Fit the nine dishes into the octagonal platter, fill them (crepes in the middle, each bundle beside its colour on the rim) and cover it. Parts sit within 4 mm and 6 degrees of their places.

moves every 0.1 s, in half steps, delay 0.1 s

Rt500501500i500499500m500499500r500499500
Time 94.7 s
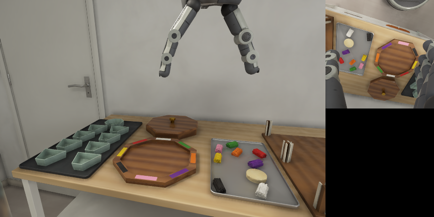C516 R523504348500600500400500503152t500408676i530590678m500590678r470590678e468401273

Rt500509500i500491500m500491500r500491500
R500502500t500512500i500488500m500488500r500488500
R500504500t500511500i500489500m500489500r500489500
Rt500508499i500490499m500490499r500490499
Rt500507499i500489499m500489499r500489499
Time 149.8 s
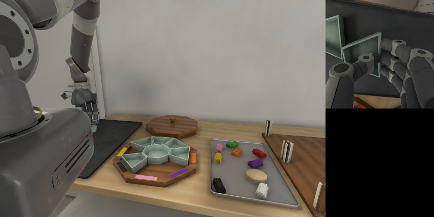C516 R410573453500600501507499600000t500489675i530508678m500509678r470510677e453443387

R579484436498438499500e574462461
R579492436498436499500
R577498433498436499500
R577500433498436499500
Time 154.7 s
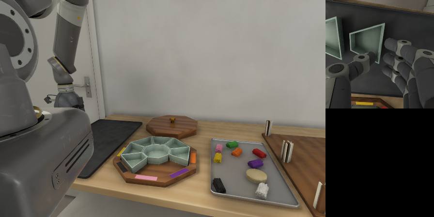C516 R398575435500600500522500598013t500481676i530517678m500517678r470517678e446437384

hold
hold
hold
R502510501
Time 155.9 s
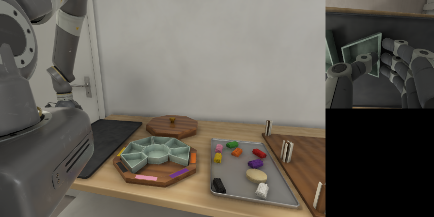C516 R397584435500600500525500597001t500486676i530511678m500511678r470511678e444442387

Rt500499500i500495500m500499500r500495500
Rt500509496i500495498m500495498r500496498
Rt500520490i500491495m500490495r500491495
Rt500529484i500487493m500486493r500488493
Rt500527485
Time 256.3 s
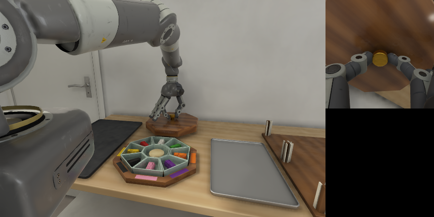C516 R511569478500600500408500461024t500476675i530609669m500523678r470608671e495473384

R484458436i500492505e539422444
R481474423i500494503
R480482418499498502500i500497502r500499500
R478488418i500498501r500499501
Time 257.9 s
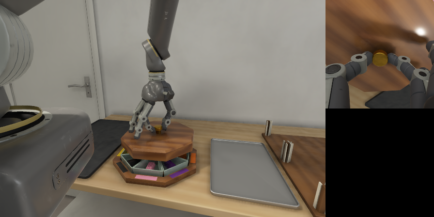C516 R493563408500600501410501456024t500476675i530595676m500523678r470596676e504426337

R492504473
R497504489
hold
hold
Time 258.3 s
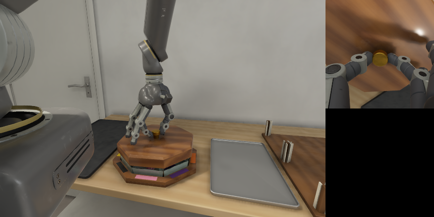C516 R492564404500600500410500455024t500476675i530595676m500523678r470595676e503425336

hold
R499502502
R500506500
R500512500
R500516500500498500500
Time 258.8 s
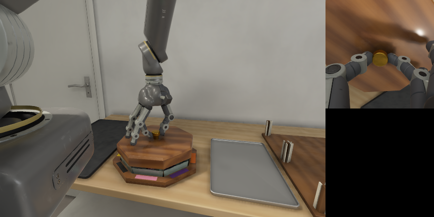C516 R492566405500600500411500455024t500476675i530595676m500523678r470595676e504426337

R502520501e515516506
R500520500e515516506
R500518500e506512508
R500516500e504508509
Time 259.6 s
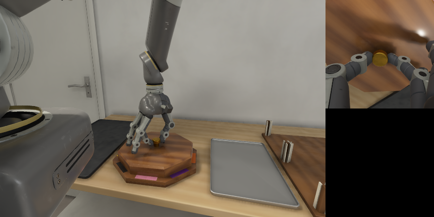C516 R492573405500600500411500455024t500476675i530595676m500523678r470595676e507431340

hold
R501502498t500514495m500477491
Rt500499500m500499500
Rt500498500m500501500
R500500500t500498500m500503500
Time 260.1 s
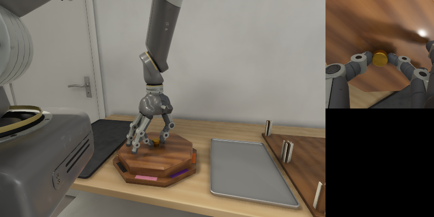C516 R492573405500600500411500455028t500474676i530595676m500525678r470595676e507431340

Rt500497500m500503500
Rt500493500i500508496m500508500r500508496
Rt500491500i500517491m500508500r500516491
Rt500493500i500523486m500506500r500517491
Ri500519487r500516490
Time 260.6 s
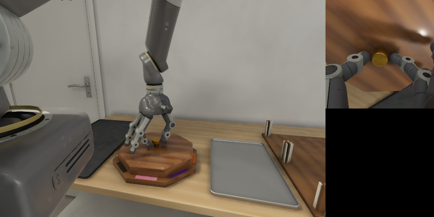C516 R492573405500600500411500455044t500466676i530610669m500533678r470608669e507431340

Rr500513491
R500494500i500508493r500512491
R500486500i500505495
R498466499r500505496
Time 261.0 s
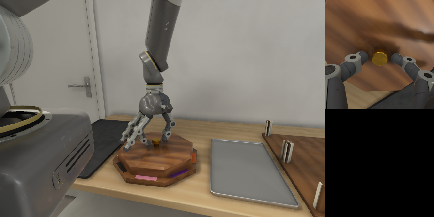C516 R492571405500600500411500455046t500464676i530622659m500534678r470623659e507430339

R499440498i500502498
R495424488i500502499
R488422474
R479426460
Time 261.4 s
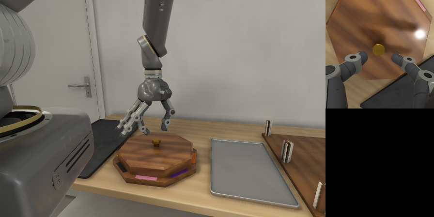C516 R491556402501600500411501455046t500464676i530626656m500534678r470625657e500420330

R472434447
R468446438
R467458436e447458435
R470468441499500502500
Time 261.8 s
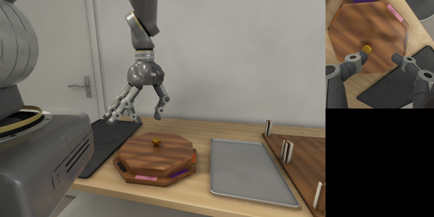C516 R484544389501600501411501455046t500464676i530625657m500534678r470625657e488409315

R479478455
R485486471
R493494488
R499500496
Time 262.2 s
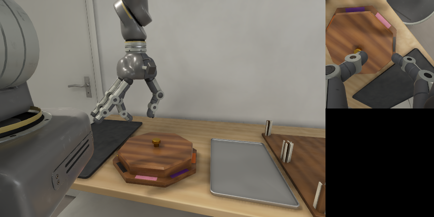C516 R481540382500600501411501455047t500464676i530625657m500534678r470625657e481405309

hold
hold
hold
hold
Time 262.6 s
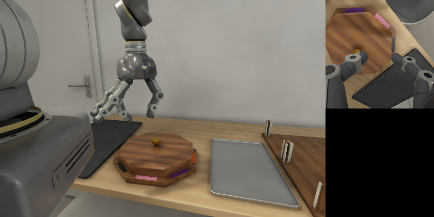C516 R481540382500600500411500455047t500464676i530625657m500534678r470625657e481405309

hold
hold
hold
hold
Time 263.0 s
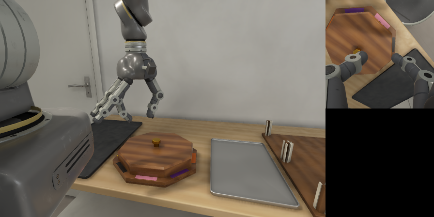C516 R481540382500600500411500455047t500464676i530625657m500534678r470625657e481405309

hold
hold
hold
hold
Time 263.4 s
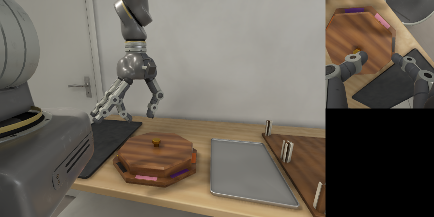C516 R481540382500600500411500455047t500464676i530625657m500534678r470625657e481405309

done
